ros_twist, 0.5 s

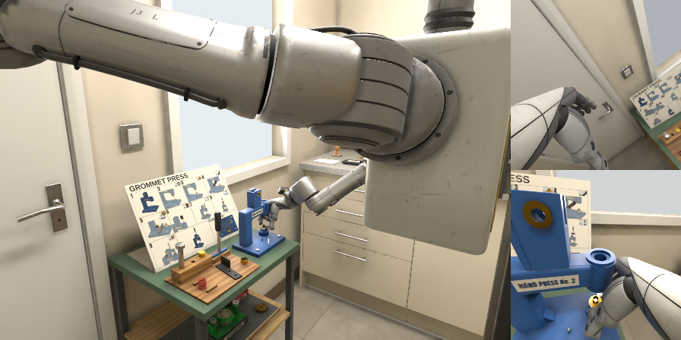R 663 -322 831, 22 45 -87, 90 -44 1, 19, tips 16 25 122, 17 74 124, 7 47 79, -11 43 70. L 617 236 1448, 0 0 -100, -100 0 0, 104, tips 9 10 133, 25 -112 135, 6 -113 135, -11 -113 131. Camera -47 585 1342, 62 -75 -24, -77 -63 -1

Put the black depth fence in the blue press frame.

right_twist: {linear: {x: -0.091, y: -0.039, z: 0.022}, angular: {x: 0.03, y: -0.05, z: -0.31}}
right_gripper: {position: 0.017}
right_thumb: {thumb_x: 0.000, thumb_y: 0.000, thumb_z: 0.000}
right_index: {index_x: 0.000, index_y: 0.000, index_z: -0.002}
right_middle: {middle_x: 0.000, middle_y: 0.000, middle_z: 0.003}
right_ring: {ring_x: 0.000, ring_y: 0.000, ring_z: 0.003}
left_twist: {linear: {x: 0.000, y: -0.001, z: 0.000}, angular: {x: 0.00, y: 0.00, z: 0.00}}
left_gripper: {position: 0.104}
left_thumb: {thumb_x: 0.000, thumb_y: 0.000, thumb_z: 0.000}
left_index: {index_x: 0.000, index_y: 0.000, index_z: 0.000}
left_middle: {middle_x: 0.000, middle_y: 0.000, middle_z: 0.000}
left_ring: {ring_x: 0.000, ring_y: 0.000, ring_z: 0.000}
